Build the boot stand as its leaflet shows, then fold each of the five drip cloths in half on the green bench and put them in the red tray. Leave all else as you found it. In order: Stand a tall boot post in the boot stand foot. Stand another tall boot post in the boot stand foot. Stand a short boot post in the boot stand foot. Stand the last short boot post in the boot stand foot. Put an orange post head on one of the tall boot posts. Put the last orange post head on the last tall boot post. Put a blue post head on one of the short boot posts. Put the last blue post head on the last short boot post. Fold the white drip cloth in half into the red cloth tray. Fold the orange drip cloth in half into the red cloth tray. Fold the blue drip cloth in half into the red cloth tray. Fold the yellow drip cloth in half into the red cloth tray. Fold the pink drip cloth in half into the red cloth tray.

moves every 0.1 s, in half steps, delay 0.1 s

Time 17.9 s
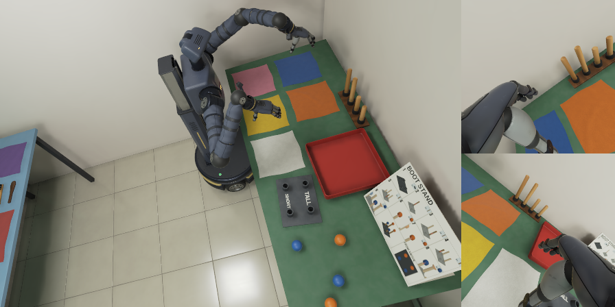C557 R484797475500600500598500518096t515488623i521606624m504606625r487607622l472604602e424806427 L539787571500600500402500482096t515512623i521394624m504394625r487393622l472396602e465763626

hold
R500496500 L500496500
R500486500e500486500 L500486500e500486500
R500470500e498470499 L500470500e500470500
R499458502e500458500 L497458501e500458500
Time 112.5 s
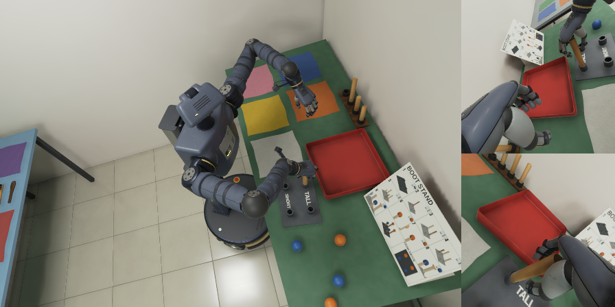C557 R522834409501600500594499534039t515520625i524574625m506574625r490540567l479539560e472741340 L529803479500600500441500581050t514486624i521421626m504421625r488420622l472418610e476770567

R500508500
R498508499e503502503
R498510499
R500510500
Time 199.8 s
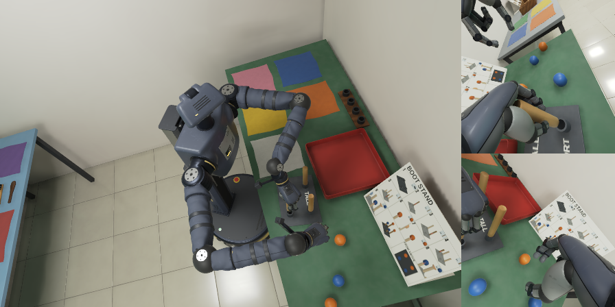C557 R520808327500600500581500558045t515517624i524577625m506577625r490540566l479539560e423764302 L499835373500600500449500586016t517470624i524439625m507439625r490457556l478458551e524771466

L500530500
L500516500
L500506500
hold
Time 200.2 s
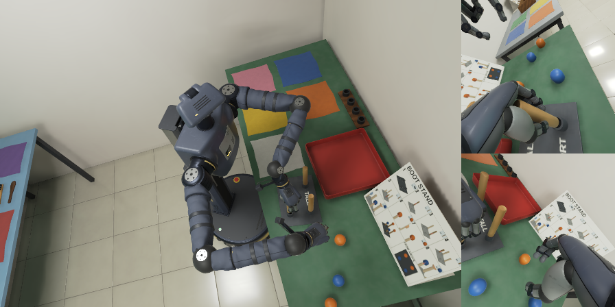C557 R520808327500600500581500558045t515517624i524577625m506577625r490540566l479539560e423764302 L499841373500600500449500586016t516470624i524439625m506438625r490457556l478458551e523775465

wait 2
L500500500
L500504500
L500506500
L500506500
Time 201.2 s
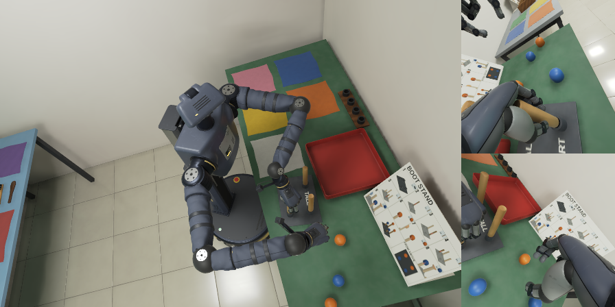C557 R520808327500600500581500558045t515517624i524577625m506577625r490540566l479539560e423764303 L499843373500600499449500586016t516470624i524439625m506438625r490457556l478458551e523776465

L499510502t500484495
L499510502
L499512502
L500512500
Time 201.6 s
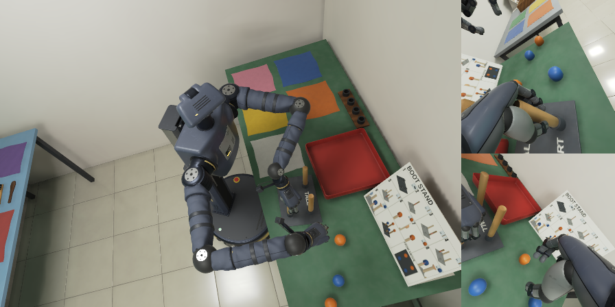C557 R520808327500600500581500558045t515517624i524577625m506577625r490540566l479539560e423764303 L499845373500600499449500586016t516470624i524439625m506438625r490457556l478458551e523777465

L498510499
L498510499
L499510502
L499512502
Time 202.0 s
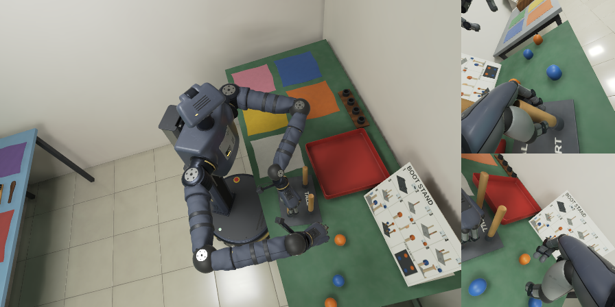C557 R520808327500600500581500558045t515517624i524577625m506577625r490540566l479539560e423764303 L499848373500600500449500586016t516470624i524439625m506438625r490457556l478458551e523779465

L499512502
L500512500
L500510500
L500510500
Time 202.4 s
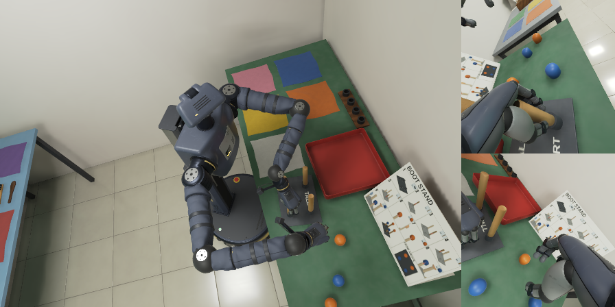C557 R520808327500600500581500558045t515517624i524577625m506577625r490540566l479539560e423764303 L499850373500600499449500586016t516470624i524439625m506438625r490457556l478458551e523780465

L500510500
L500512500
L499512502t499484496
L499512502
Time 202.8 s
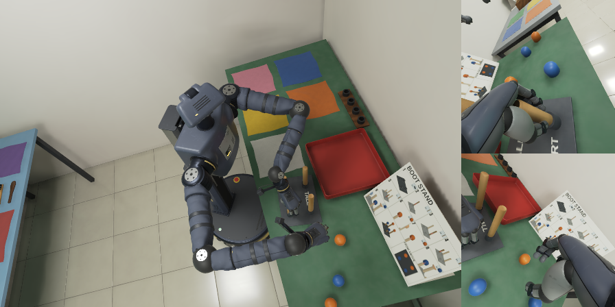C557 R520808328500600500581500558045t515517624i524577625m506577625r490540566l479539560e423764302 L499852373500600499449500586016t516470624i524439625m506439625r490457556l478458551e522782464

L500500500
L502498501
hold
hold
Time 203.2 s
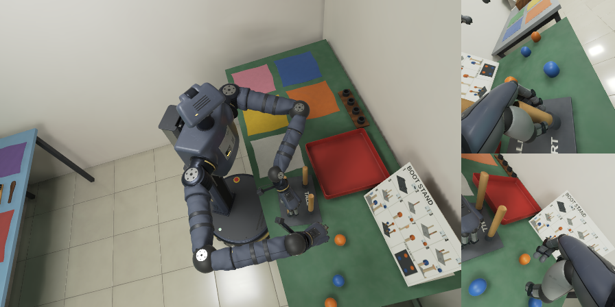C557 R520808327500600500581500558045t515517624i524577625m506577625r490540566l479539560e423764302 L499852373500600499449500586016t514470625i524440625m506439625r490457556l478458551e522782464

hold
hold
Lt501488497i499505499m500506498
Lt500496499i500502499m500502499
Lt500501500i500499500m500499500
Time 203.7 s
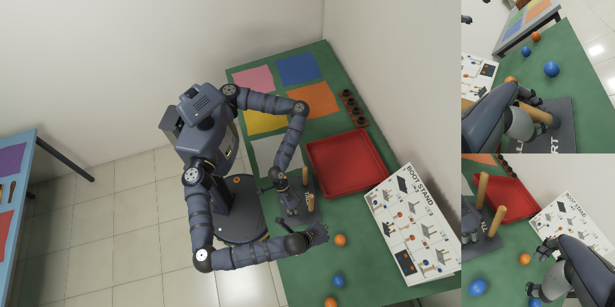C557 R520808327500600500581500558045t515517624i524577625m506577625r490540566l479539560e423764302 L499852373500600499449500586016t514470625i524440625m506439625r490457556l478458551e522782464

Lt500502500i500498500m500498500
Lt500503500i500496500m500496500
Lt500504500i500495500m500495500
Lt500512499i500487500m500487500r500501502l500501501
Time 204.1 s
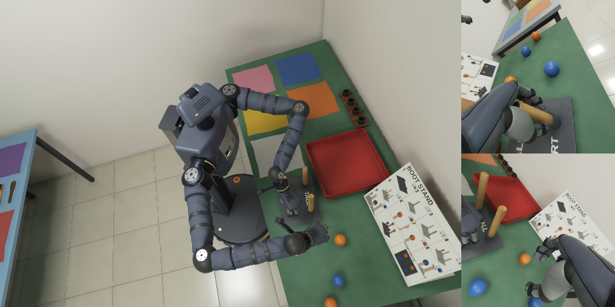C557 R520808327500600500581500558045t515517624i524577625m506577625r490540566l479539560e423764303 L499852373500600499449500586021t515473625i524437625m506436625r490457556l478458551e522782464

Lt500510499m500489500r500502506l501502505
Lt500507500r500502504l500502504
Li499497500r500502507l501502504
Lt501500500l500501505
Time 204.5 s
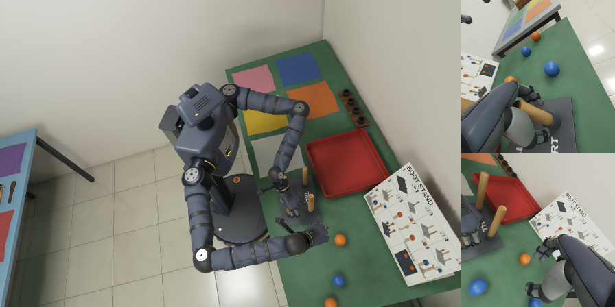C557 R520808327500600500581500558045t515517624i524577625m506577625r490540566l479539560e423764303 L499852373500600500449500586042t514482624i524426625m506425625r490458559l479460554e522782464

Lr500501505
Lr500500502
Lr500500501
hold
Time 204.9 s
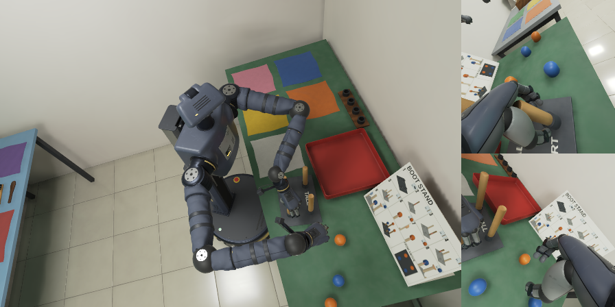C557 R520808327500600500581500558045t515517624i524577625m506577625r490540566l479539560e423764303 L499852373500600499449500586044t515483624i523424625m506423625r490460566l478461559e522782464

Rt500495500i500505500m500505500 L500498500
R504504501500502500500t500486500i500513500m500513500 L500490500
R509508504500506500500t500486500i500514500m500514500 L499478502
R513514505500508500500 L499464502
R517518506500510500500 L500452500
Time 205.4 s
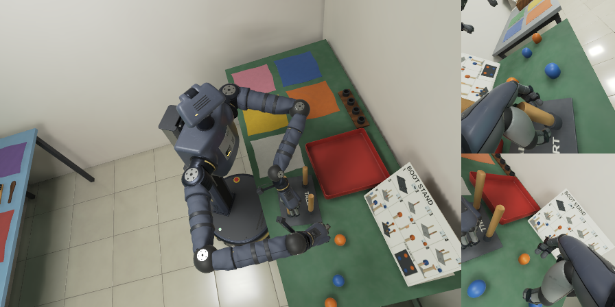C557 R520809328500600500582500557066t515506624i524588626m506588625r490540566l479539560e424764303 L499850373500600499449500586044t515483624i523424625m506423625r490460566l478461559e523781465

R522522508500512500500m500501500 L500440500
R527526508500516500500 L500430500
R529530509500518500500 L500418500
R531532509498518499500 L502408501503502499500
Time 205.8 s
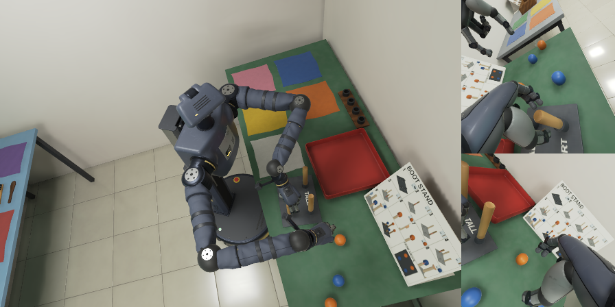C557 R526814329500600500588500547074t515502624i524592625m506592625r490540566l479539560e427765303 L499836373500600499449500586044t515483624i523424625m506423625r490460566l478461559e523773465

R532532512499518497500 L500404500
R533532510501520498500 L502406505500500500500
R533532510500520500500 L510412519498498499500
R533532510500518500500 L522426538
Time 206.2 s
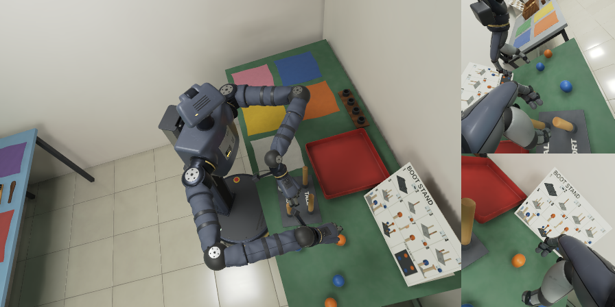C557 R533821331500600500594500534074t515502624i524592625m506592625r490540566l479539560e433766305 L499815374500600500449501586044t515483624i523424625m506423625r490460566l478461559e523760467

R532532512498518499500e528496511 L537456561497496497500
R532532512498520499500 L548480578495494496500
R534532513498520499500 L552494584493494495500
R532534512500518500500 L550496583493494497500
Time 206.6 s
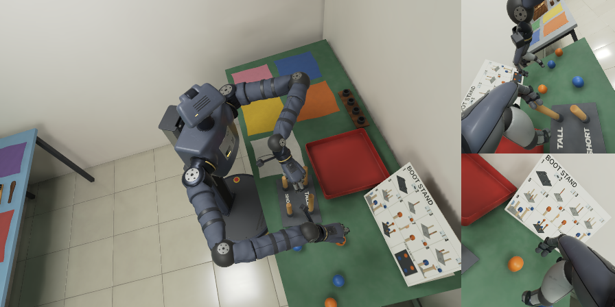C557 R540828334500600500598500521074t515502624i524592625m506592625r490540566l479539560e440766307 L508807387503600496446505584044t515483624i523424625m506423625r490460566l478461559e525755482

R533534510501518498500 L550498583495494496500
R531534508501520498500 L550496583495494496500
R529538509500518500500 L548496582495494496500
R527542508498514499500 L548498582495494496500
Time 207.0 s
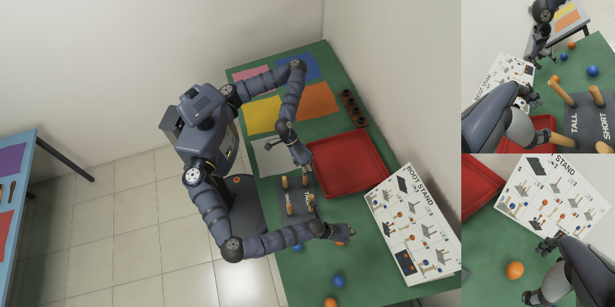C557 R546835336500600500600500509074t515502624i524592625m506592625r490540566l479539560e447768310 L517806403506600492443510582044t515483624i523424625m506423625r490460566l478461559e525757504

R522544508498508499500 L550500583493496495500
R516542504500504500500 L547502584491496496500
R510536502e517514511 L542508586487498495500
R506530500e512508509 L536516586482500491500
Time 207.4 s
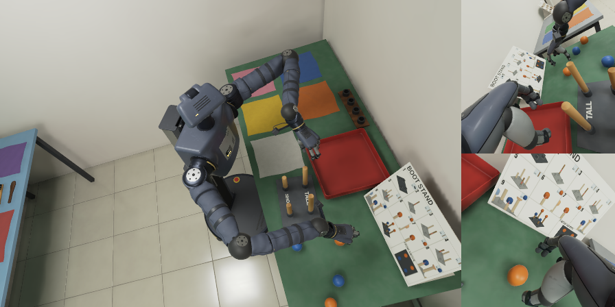C557 R551844337500600500600500502074t515502624i524592625m506592625r490540566l479539560e453772314 L528806421509599487441516579044t515483624i523424625m506423625r490460566l478461559e518762527

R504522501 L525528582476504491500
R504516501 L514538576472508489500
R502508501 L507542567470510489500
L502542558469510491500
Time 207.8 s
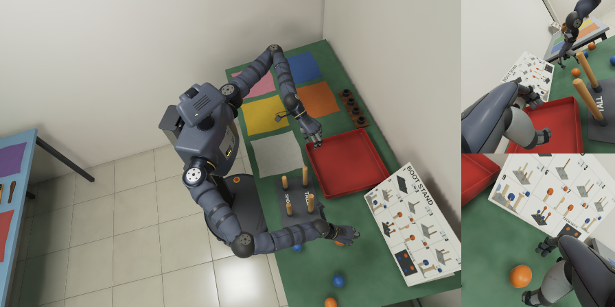C557 R552849337500600500600500501074t515502624i524592625m506592625r490540566l479539560e455774315 L534813439516593468446536576044t515483624i523424625m506423625r490460566l478461559e501771550

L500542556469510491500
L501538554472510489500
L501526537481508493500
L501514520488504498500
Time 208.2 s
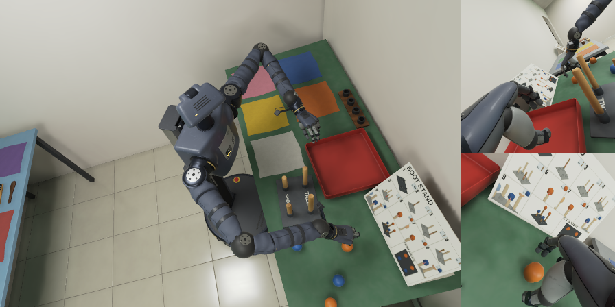C557 R552849337500600500600500501074t515502624i524592625m506592625r490540566l479539560e455774315 L534821450520583448454555570044t515483624i523424625m506423625r490460566l478461559e484775563

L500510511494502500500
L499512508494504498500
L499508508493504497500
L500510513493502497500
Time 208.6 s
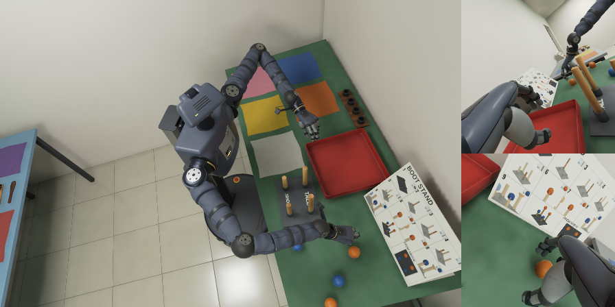C557 R552850337500600500600500501074t515502624i524592625m506592625r490540566l479539560e455774315 L534823452519580443458559569044t515483624i523424625m506423625r490460566l478461559e481776564

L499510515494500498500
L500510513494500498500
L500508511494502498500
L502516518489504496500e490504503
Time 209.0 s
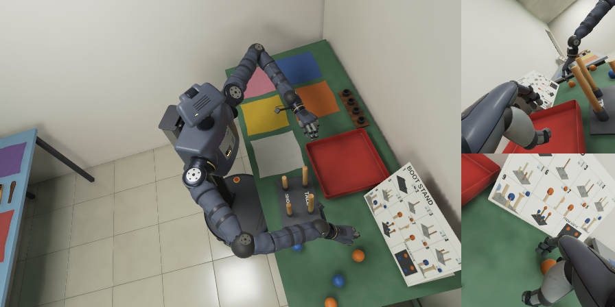C557 R552849337500600500600500501074t515502624i524592625m506592625r490540566l479539560e455774315 L534825455520577439459563566044t515483624i523424625m506423625r490460566l478461559e479777565

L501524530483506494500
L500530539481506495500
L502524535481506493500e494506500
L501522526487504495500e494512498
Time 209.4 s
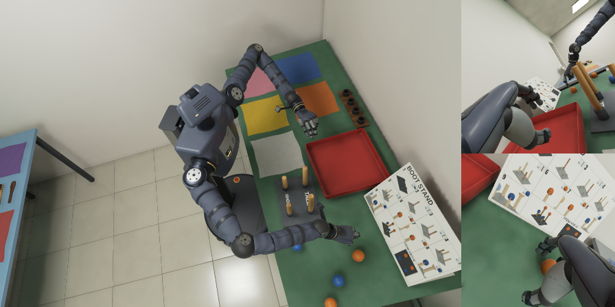C557 R552849337500600500600500501074t515502624i524592625m506592625r490540566l479539560e455775315 L534829461521568430464572559044t515483624i523424625m506423625r490460566l478461559e477777566

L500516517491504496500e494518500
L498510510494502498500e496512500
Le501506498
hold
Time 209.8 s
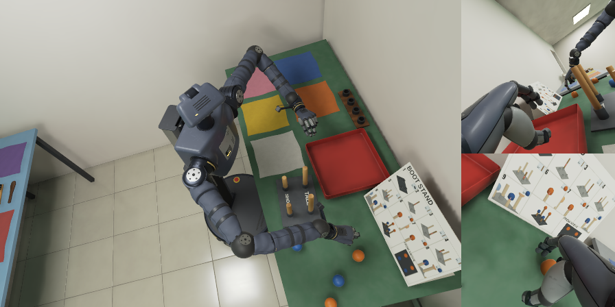C557 R552850337500600500600500501074t515502624i524592625m506592625r490540566l479539560e455774315 L534832464521563425468577556044t515483624i523424625m506423625r490460566l478461559e476780566

L500500500
hold
R501500496
R508500490500502500500
R515502482
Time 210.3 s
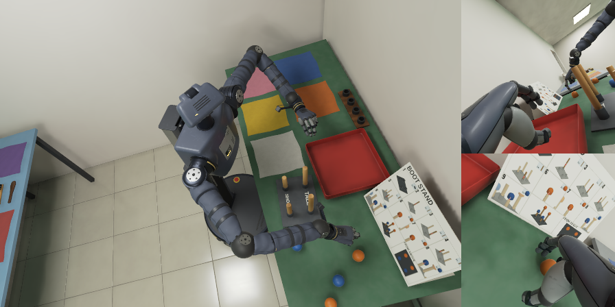C557 R552850337500600500600500501074t515502624i524592625m506592625r490540566l479539560e455774315 L535832464521563425468577556044t515483624i523424625m506423625r490460566l478461559e476780566

R522502476500504500500
R527502469500504500500
R533502463500506500500
R535504458500506500500
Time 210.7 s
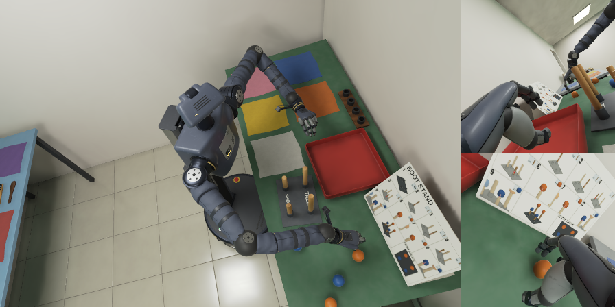C557 R557850331500600500600500499074t515502624i524592625m506592625r490540566l479539560e458776317 L535832464521563425468577556044t515483624i523424625m506423625r490460566l478461559e476780566

R537504458498506499500
R534504461499506497500
R529504468
R523502474500504500500
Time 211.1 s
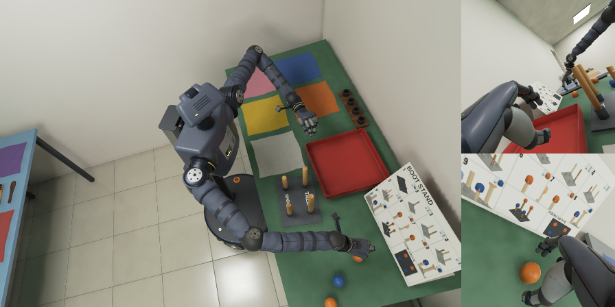C557 R564851324500600500600500495074t515502624i524592625m506592625r490540566l479539560e463780322 L535832464521563425468577556044t515483624i523424625m506423625r490460566l478461559e476780566

R516500480
R511500487
hold
hold
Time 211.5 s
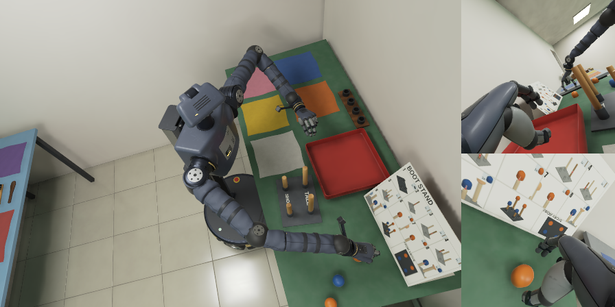C557 R568851319500600500600500493074t515502624i524592625m506592625r490540566l479539560e467783326 L535832464521563425468577556044t515483624i523424625m506423625r490460566l478461559e476780566

R498500499
R498506499
R500512500
R500522500
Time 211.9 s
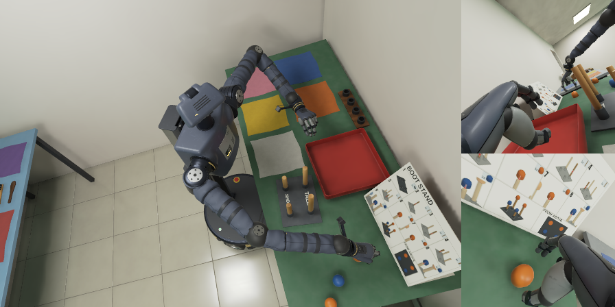C557 R568852319500600500600500493074t515502624i524592625m506592625r490540566l479539560e467783326 L534832464521563425468577556044t515483624i523424625m506423625r490460566l478461559e476780566

R500528500
R498534499
R499536497
R499536497
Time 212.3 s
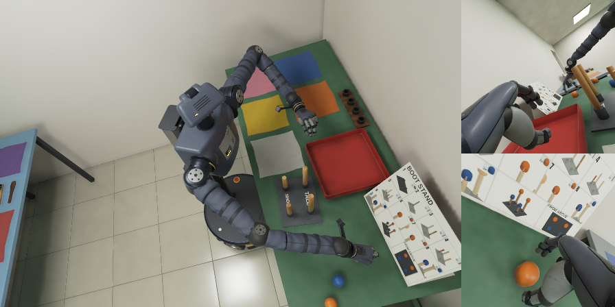C557 R568858319500600500600500493074t515502624i524592625m506592625r490540566l479539560e468787328 L535832464521563425468577556044t515483624i523424625m506423625r490460566l478461559e476780566

R500530500
R500524500
R498518499
hold
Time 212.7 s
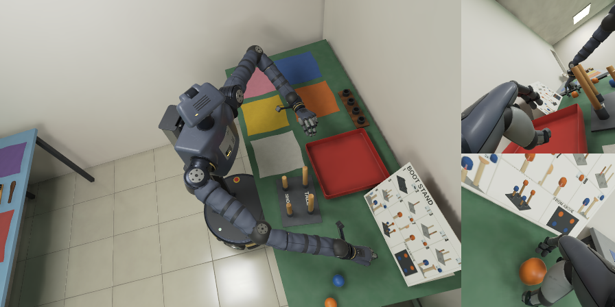C557 R568864319500600500600500493074t515502624i524592625m506592625r490540566l479539560e469791331 L535832464521563425468577556044t515483624i523424625m506423625r490460566l478461559e476780566

R500502500
hold
hold
Rt500506500i500496500m500496500
Ri500495500m500495500
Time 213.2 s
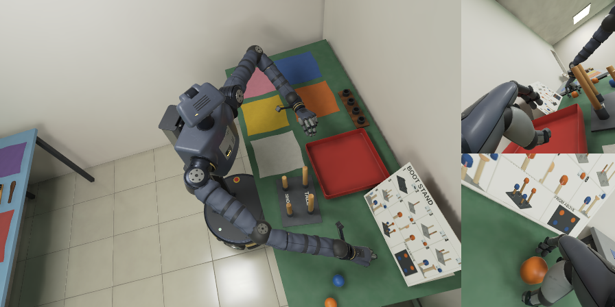C557 R568865319500600500600500493074t515502624i524592625m506592625r490540566l479539560e469792331 L535832464521563425468577556044t515483624i523424625m506423625r490460566l478461559e476780566

Rt500506500m500495500
Rt500505500i500495500m500495500
Rt500505500i500495500m500495500
Rt500505500i500495500m500495500
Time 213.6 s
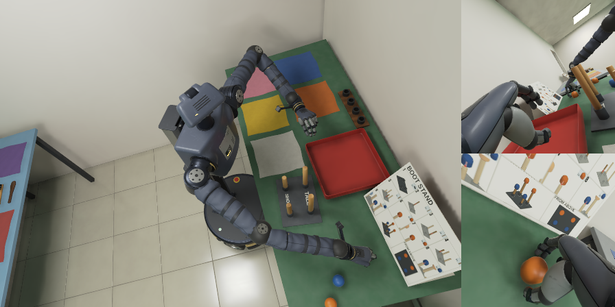C557 R568865319500600500600500493062t515509624i524586625m506586625r490540566l479539560e469792331 L535832464521563425468577556044t515483624i523424625m506423625r490460566l478461559e476780566

Rt500504500i500495500m500495500
Rt500504500i500495500m500495500
Rt500504500i500495500m500495500
Rt500504500i500495500m500495500
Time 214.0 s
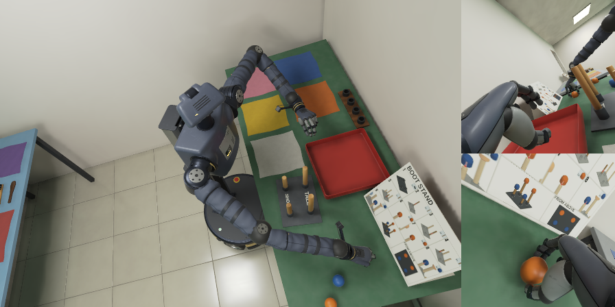C557 R568865319500600500600500493049t515515624i524579625m506579625r490540566l479539560e469792331 L535832464521563425468577556044t515483624i523424625m506423625r490460566l478461559e476780566

Rt500504500i500495500m500495500
Rt500504500i500495500m500495500
Rt500499500i500499500m500495500
Rt500501500i500499500m500499500
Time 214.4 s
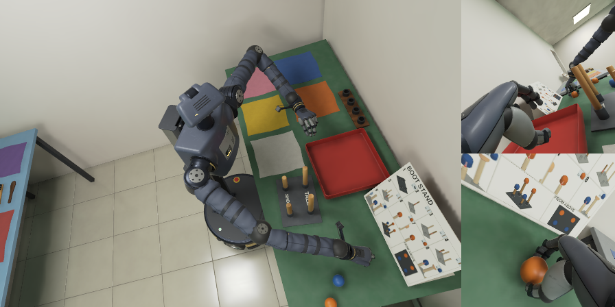C557 R568865319500600500600500493042t515517624i524575626m506574626r490540566l479539560e469792331 L535832464521563425468577556044t515483624i523424625m506423625r490460566l478461559e476780566

Rt501508499i499496499m500497499r500500499l500500499
Rt501516498i499493499m500495498r500500497l501500497
Rt502519496i499491498m500493497
Rt501518497r500500497
Rt502518497i499490499m500492498r500500497l501500497
Ri499490498
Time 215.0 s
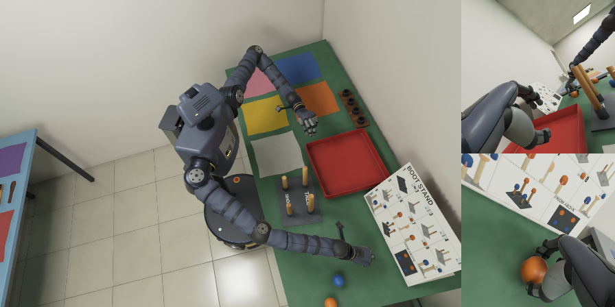C557 R568865319500600500600500493040t515519624i524574625m506573625r490540563l479539557e469792331 L535832464521563425468577556044t515483624i523424625m506423625r490460566l478461559e476780566

Rr500500497
R500498500r500500497l500500498e498490499
R500490500
R500480500
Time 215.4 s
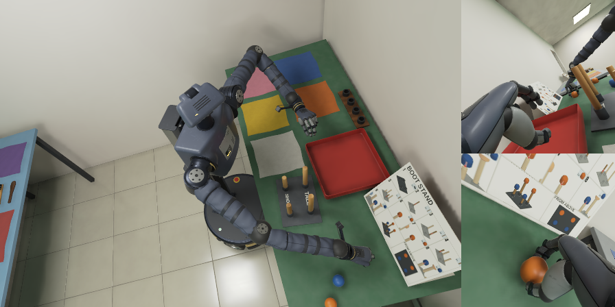C557 R568865319500600500600500493040t515518624i524574625m506573625r491540560l480539554e469791331 L535832464521563425468577556044t515483624i523424625m506423625r490460566l478461559e476780566

R498468499r499501498l500501498
R498456499
R500444500
R499436504
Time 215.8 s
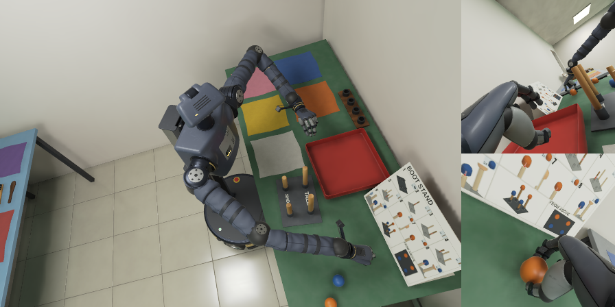C557 R568859319500600500600500493040t515518624i524574625m507572625r490541557l479540552e468787328 L535832464521563425468577556044t515483624i523424625m506423625r490460566l478461559e476780566

R494424511r500501499l500501499
R488418521500498500500e478440473
R483416534500494500500
R476420547500492500500r500502499l500501500
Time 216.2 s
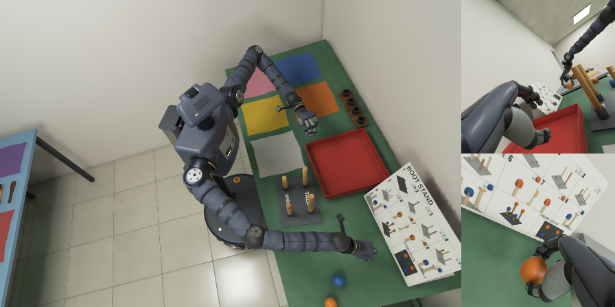C557 R567843321500600500600500493040t515518624i524574625m507572625r490541556l478541551e465777323 L535832464521563425468577556044t515483624i523424625m506423625r490460566l478461559e476780566

R472424556500492500500
R470428561502492501500
R470430563501490503500
R468430563501490503500e484458492
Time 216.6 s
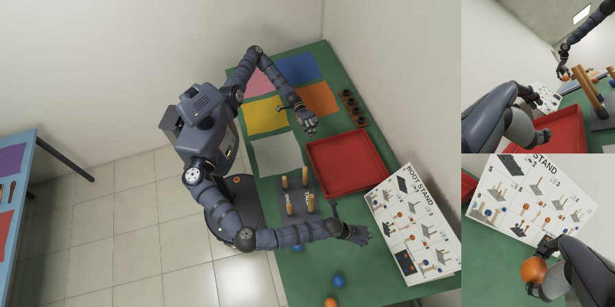C557 R561827332501600500600499499040t515518624i524574625m507572625r490543556l478542551e459766318 L534832464521563425468577556044t515483624i523424625m506423625r490460566l478461559e476780566

R467430565500490500500e483458494
R466436566500492500500e484460496
R464444572502490501500e491464501
R463450576502490501500
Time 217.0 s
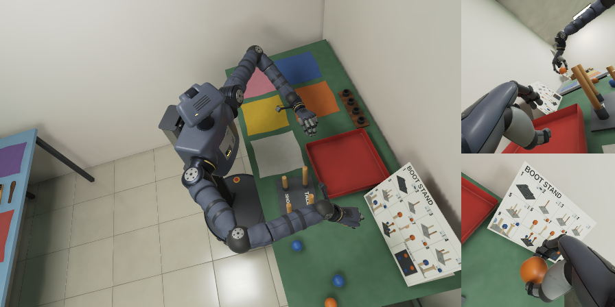C557 R554813346501600499600499506040t515518624i524574625m507572625r490543556l478542551e455758316 L534832464521563425468577556044t515483624i523424625m506423625r490460566l478461559e476780566

R461462581500490500500
R460470583499490502500
R457480586501488503500
R456488588502488501500
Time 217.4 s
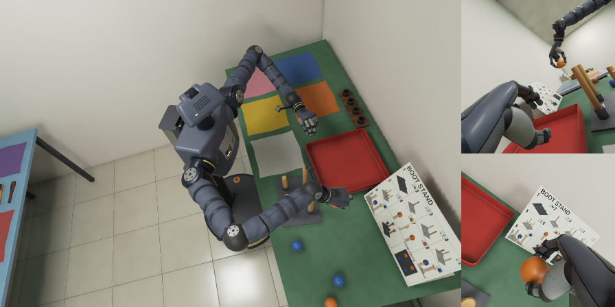C557 R547805361501600500599499512040t515518624i524574625m507572625r490543556l478542551e453752317 L535832464521563425468577556044t515483624i523424625m506423625r490460566l478461559e476780566

R456496588500490500500e510482512
R456498588500490500500e515482516
R456500588502490501500e518482520
R456500588502490501500
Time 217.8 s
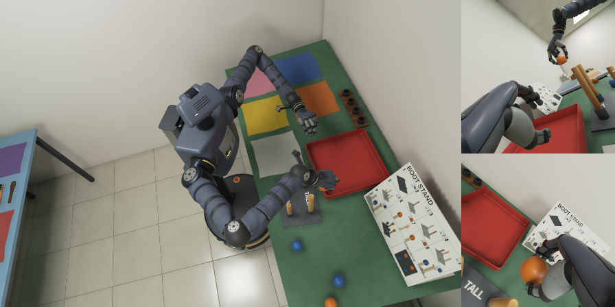C557 R537802379501600500598499520040t515518624i524574625m507572625r490543556l478542551e455748319 L535832464521563425468577556044t515483624i523424625m506423625r490460566l478461559e476780566

R457500584499490502500
R460500579499490502500
R465508570500490500500
R471516560500492500500
